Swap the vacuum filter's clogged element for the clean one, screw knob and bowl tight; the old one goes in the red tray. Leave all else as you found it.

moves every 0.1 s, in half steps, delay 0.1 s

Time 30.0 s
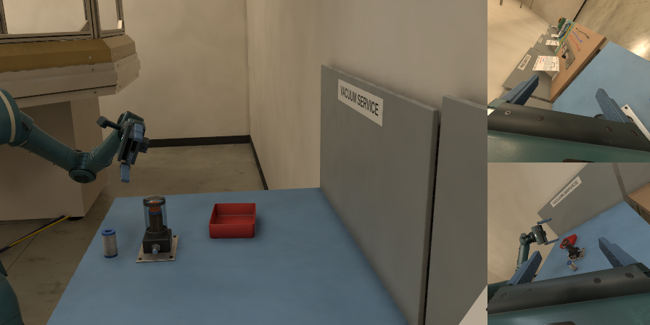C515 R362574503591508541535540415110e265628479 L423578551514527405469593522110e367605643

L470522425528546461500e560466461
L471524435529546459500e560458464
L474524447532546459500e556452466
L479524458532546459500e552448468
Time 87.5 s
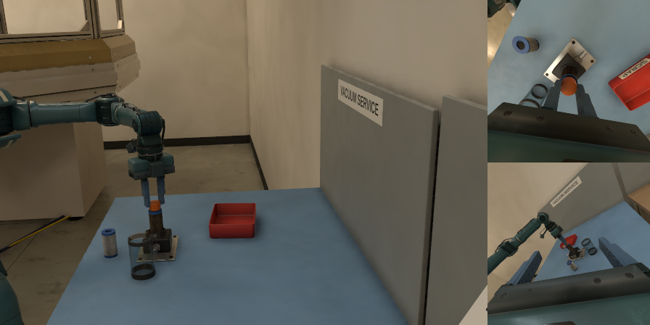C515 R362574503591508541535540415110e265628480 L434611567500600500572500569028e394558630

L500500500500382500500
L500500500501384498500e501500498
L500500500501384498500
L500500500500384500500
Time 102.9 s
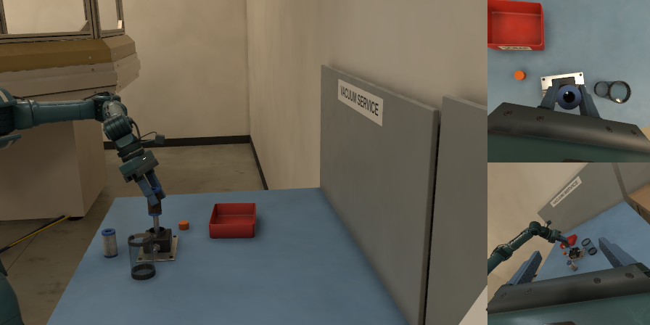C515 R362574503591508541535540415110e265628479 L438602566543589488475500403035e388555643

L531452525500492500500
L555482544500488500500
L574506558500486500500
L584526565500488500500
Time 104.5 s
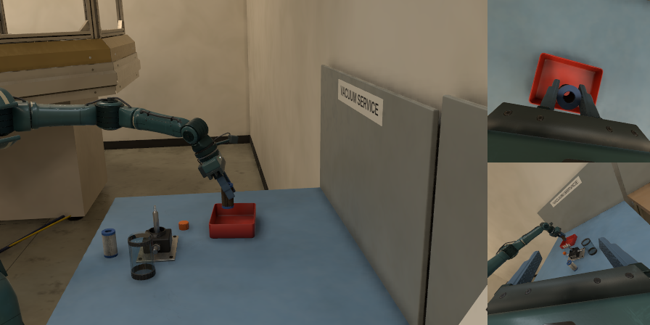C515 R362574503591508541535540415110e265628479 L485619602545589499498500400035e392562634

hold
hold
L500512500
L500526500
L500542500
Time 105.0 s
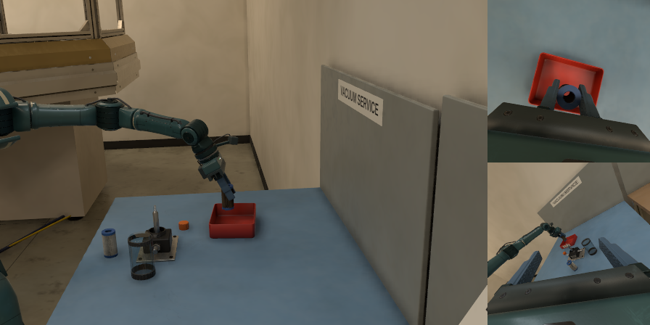C515 R362574503591508541535540415110e265628479 L485622602545589499498500400035e392563634

L500550500
L500546500
L500536500
L500528500
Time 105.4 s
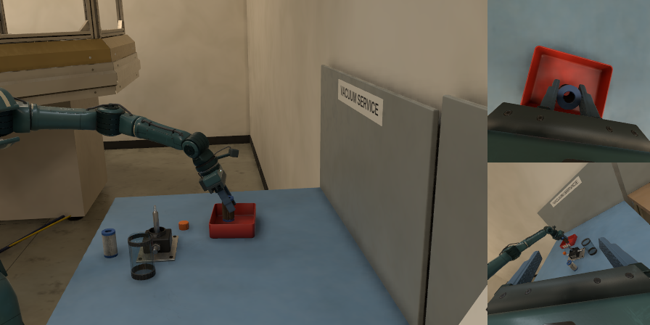C515 R362574503591508541535540415110e265628479 L485631602545589499498500400035e393566632

L498520499
L498512499
hold
hold
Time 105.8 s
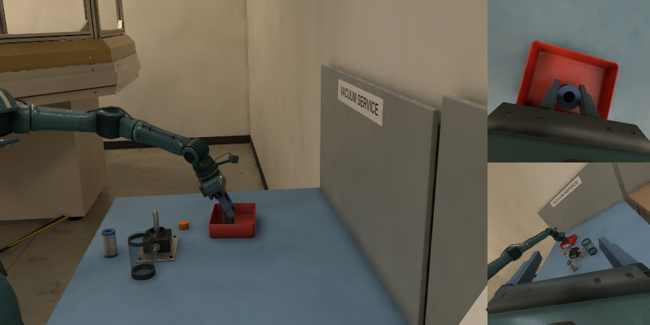C515 R362574503591508541535540415110e265628479 L485634602546589499498500400035e393568631

hold
L500500500
L500502500
hold
L500502500
hold
hold
L500502500500500500510
L500502500500500500508
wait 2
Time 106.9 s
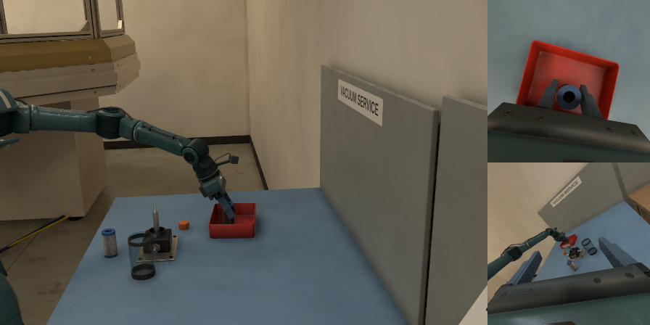C515 R362574503591508541535540415110e265628479 L485634602545589499498500400043e393568631

L500490500500502500513
L500472500
L500446500499506502500
L501422498500508503500
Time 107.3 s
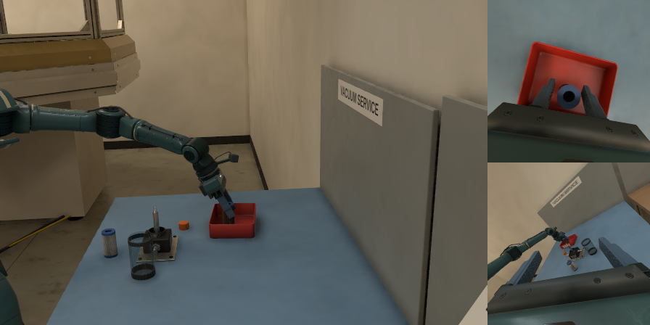C515 R362574503591508541535540415110e265628479 L485630602545589499497500400056e392566633

L492408494500510503500e496456519
L476404485500512503500e488456531
L453414476500514503516
L430434464500516503500
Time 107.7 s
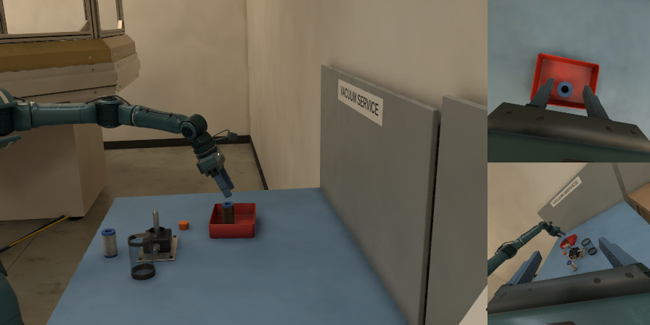C515 R362574503591508541535540415110e265628479 L480609599543590495488500401056e390558639

L414456455500516503500
L405472451500516503500
L400484448500514503500
L398488447500514503500
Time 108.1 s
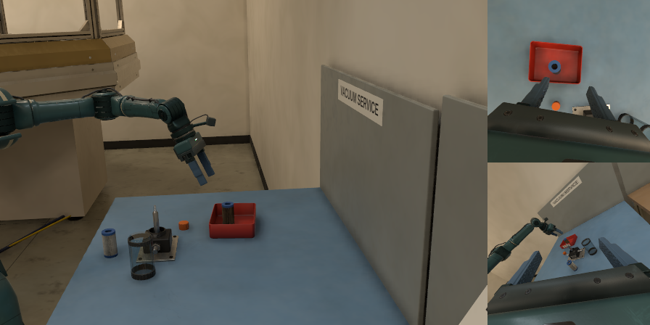C515 R362574503591508541535540415110e265628479 L463603591542590491478501403072e385556648

L398490447499512502500
L398490447499512502500
L398490447500512503500
L398490447500514503500e496492502
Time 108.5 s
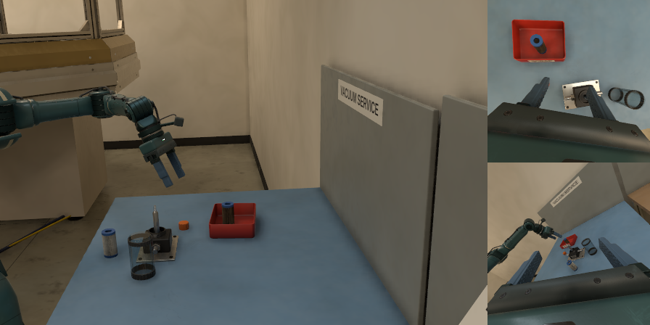C515 R362574503591508541535540415110e265628479 L442600580540591487469501405072e382556652

L398492447499514502500e500490497
L398496447499516502500
L406504450500516503500
L418512456500516503500
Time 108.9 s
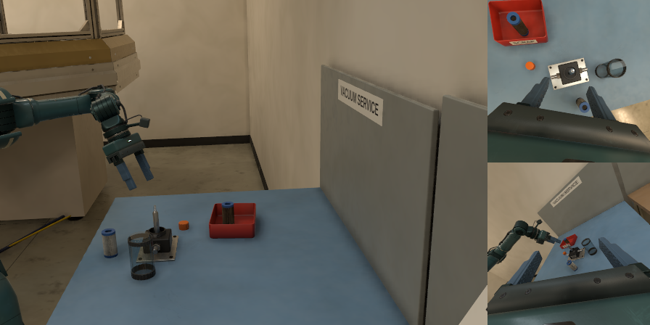C515 R362574503591508541535540415110e265628479 L418599568538591483458501409072e383554651

L432524464499512502500
L445536470
L457550477
L470558483
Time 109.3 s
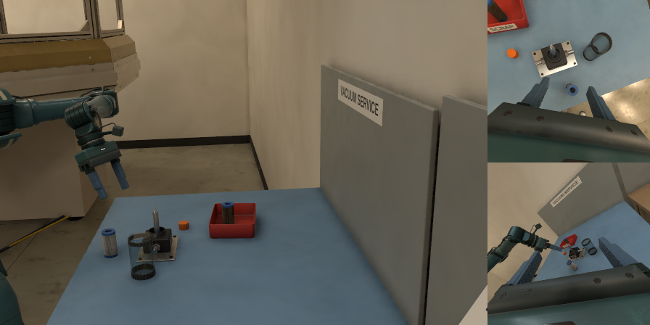C515 R362574503591508541535540415110e265628479 L407604563537591481453500412072e385557648

L481556492
L490546497
L496530499
L500514500
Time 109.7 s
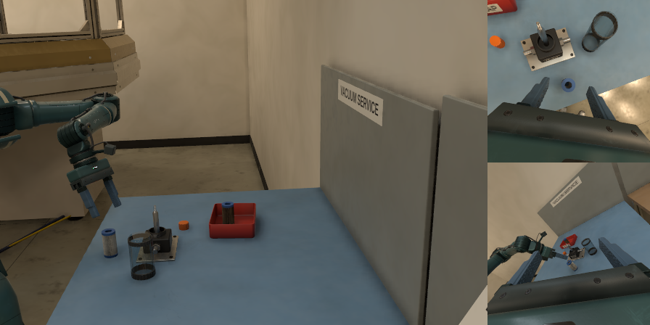C515 R362574503591508541535540415110e265628479 L403615561536591481453500412072e386560647

hold
hold
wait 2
L501514498500500500480
L503532495
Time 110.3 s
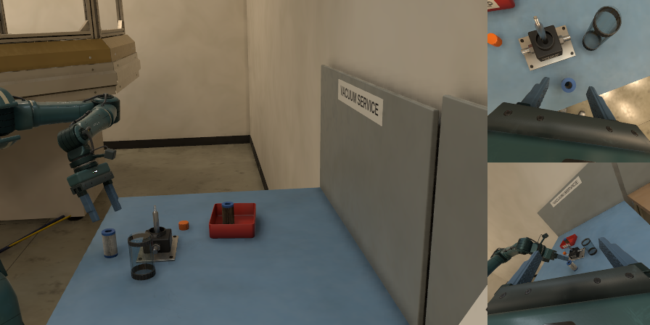C515 R362574503591508541535540415110e265628479 L404616561537591480453500412072e386560646

L506548495
L506556495e507510487
L506560495e506516485
L506556495e506516485
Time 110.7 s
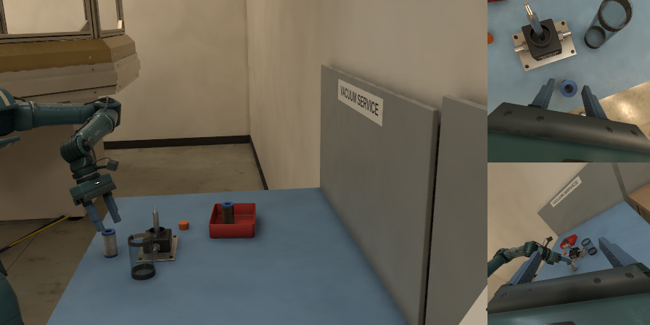C515 R362574503591508541535540415110e265628479 L405628559536591481453500412052e387563644

L505546496e504516488
L502530497
L501516498
hold
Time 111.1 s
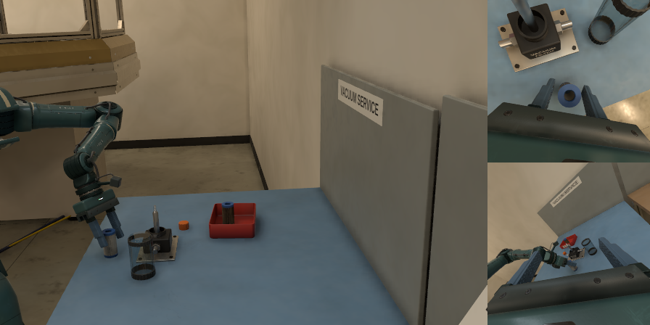C515 R362574503591508541535540415110e265628479 L406635559536591481453500412052e388566642

hold
L500500500500500500478
hold
hold
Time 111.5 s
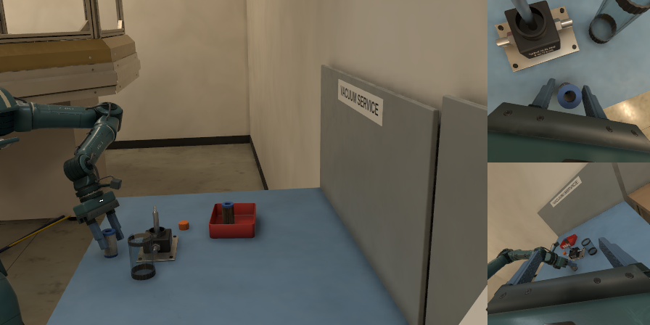C515 R362574503591508541535540415110e265628479 L406635559536591480453500412042e388566642

hold
hold
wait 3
L500482500500498500500
L500460500
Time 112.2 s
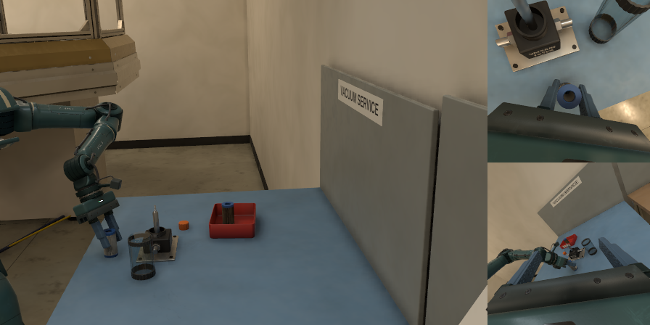C515 R362574503591508541535540415110e265628479 L406635559536591481453500412035e388565642

L503434500500496500500
L504418501500494500500
L510404503502492501500
L521396505502492501500
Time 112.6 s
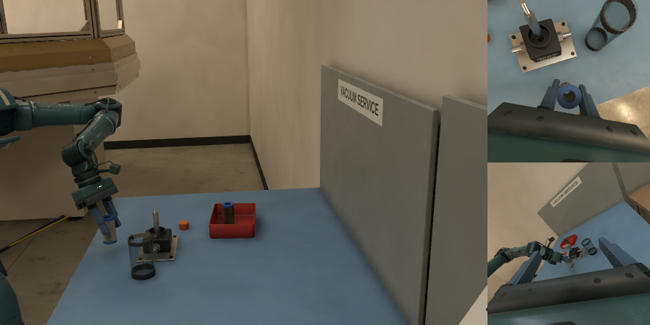C515 R362574503591508541535540415110e265628479 L406620559537591482456500410035e388560644

L539400508500490500500
L553408511500490500500
L572428517500492500500
L585446519500492500500
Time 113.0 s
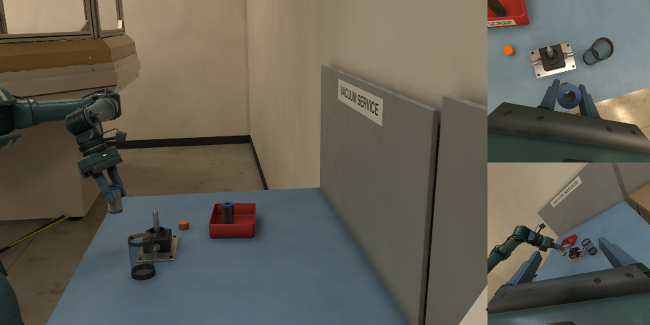C515 R362574503591508541535540415110e265628479 L415600561538591485462500407035e387555644

L585468519500490500500
L574486516500492500500
L560508513
L546522511500498497500e501500496
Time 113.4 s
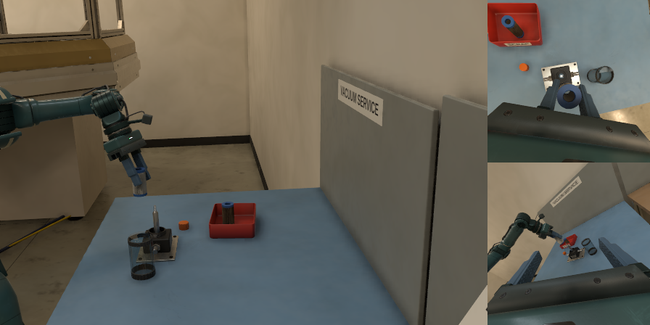C515 R362574503591508541535540415110e265628479 L433595565538592487468500405035e388554643

L528530505
L513528502
L503518500
L500508500
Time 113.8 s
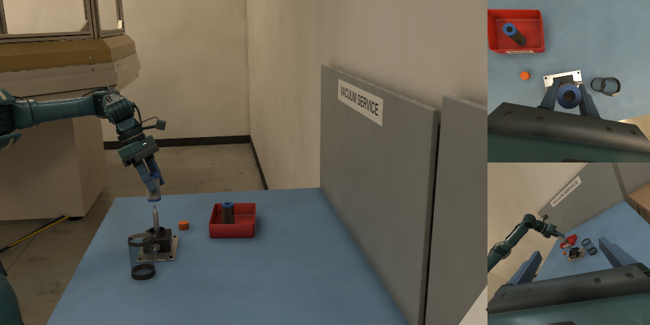C515 R362574503591508541535540415110e265628479 L437600566539591487468500405035e388555643

L500500500
hold
L499502502
L499514502
L499528502
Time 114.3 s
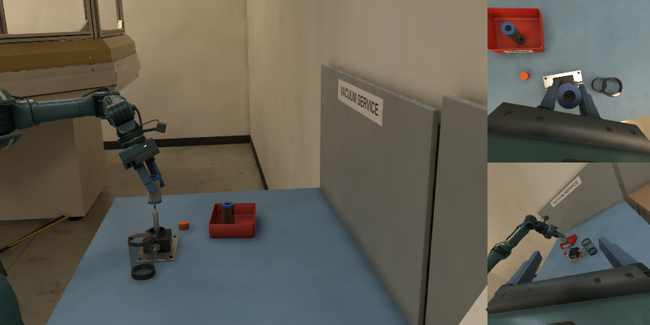C515 R362574503591508541535540415110e265628479 L437601566539591487468500405035e388555643

L499540502
L500548500
L500556500
L500560500
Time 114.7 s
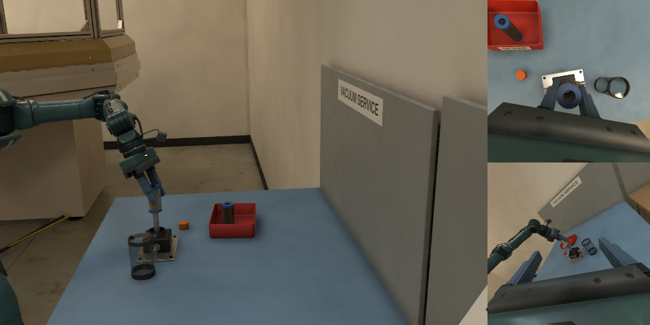C515 R362574503591508541535540415110e265628479 L437610566539591487468500405035e388558643

L500558500
L500550500
L500538500
L500528500
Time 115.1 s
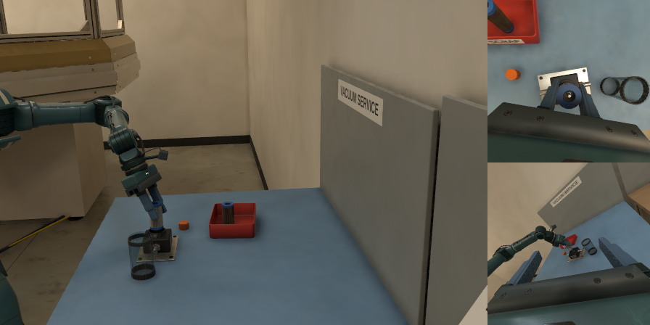C515 R362574503591508541535540415110e265628479 L437621566539591487468500405035e388562642

hold
L499506502
hold
hold
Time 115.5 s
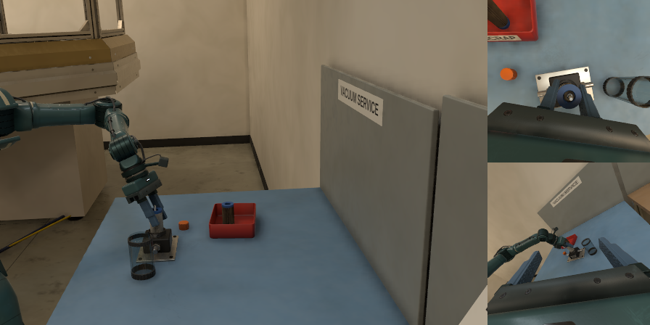C515 R362574503591508541535540415110e265628479 L437624566539591487468500405035e388562642

L500502500502500501510
L500502500502500501508
hold
hold
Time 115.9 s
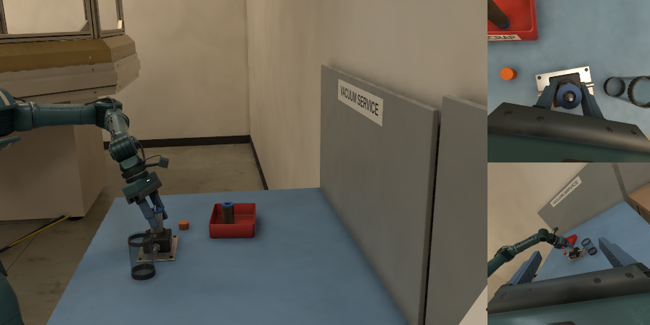C515 R362574503591508541535540415110e265628479 L437624566539591487468500405043e388562642

L500492500496490502515
L500478500490474507500
L499460502483454513500
L499444502478436516500e503482495
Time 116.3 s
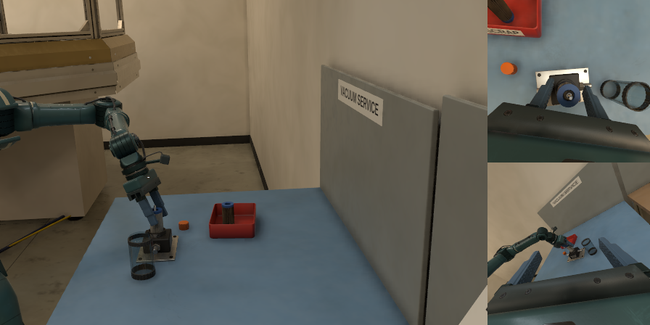C515 R362574503591508541535540415110e265628479 L437620566537592488486493401058e389561642

L497436500476424520500e506478492
L497432500475418521500e506478492
L498438506478416521500
L501446513479416519500
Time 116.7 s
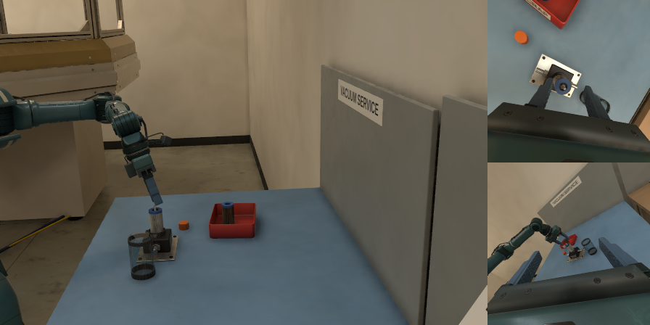C515 R362574503591508541535540415110e265628479 L436606567529595491543478413058e390557640

L505458521479416519495
L509470529482416519500
L512482535484414518500
L511494540487414518500
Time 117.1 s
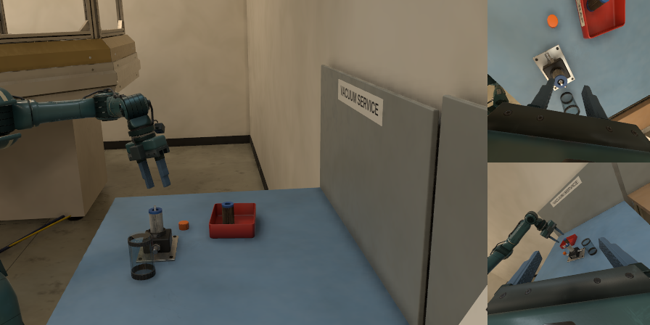C515 R362574503591508541535540415110e265628479 L438599573520598493591479465053e389556641

L512504545487414518500e496496512
L516510550490414517500
L518516554491412516500
L518522554494412515500
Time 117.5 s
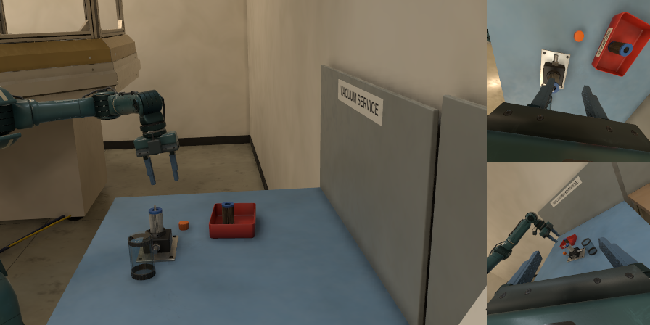C515 R362574503591508541535540415110e265628479 L441602584511599496596490528053e388556643

L517524552497412515500
L515526548498412513500
L513526541501414513500
L510526534502416511500e501502498
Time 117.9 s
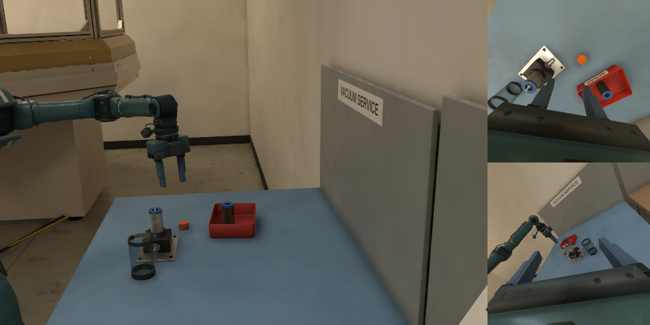C515 R362574503591508541535540415110e265628479 L444606592504600499567498574053e387558644

L509530529501434508500
L511536533502466504500
L510550534500488503500
L512560528500498500500
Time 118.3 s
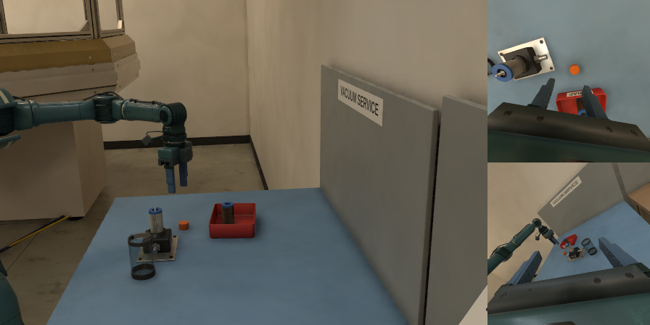C515 R362574503591508541535540415110e265628479 L446614599500600500541500591053e387560645

L507558517
L503546510
L500530503
L502514501
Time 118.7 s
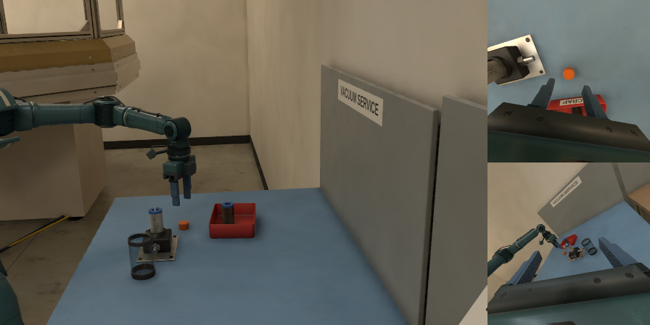C515 R362574503591508541535540415110e265628479 L447624602500600500541500591053e387562645

L500504500
hold
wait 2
L500512500500500500488
L500526500
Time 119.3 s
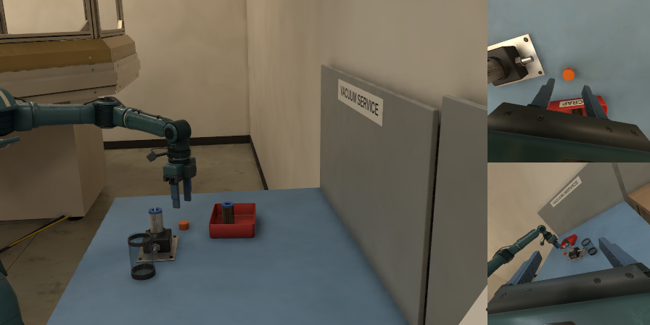C515 R362574503591508541535540415110e265628479 L447626602500600500541500591046e387563645

L500540500
L500548500
L500552500
L500550500e503510492
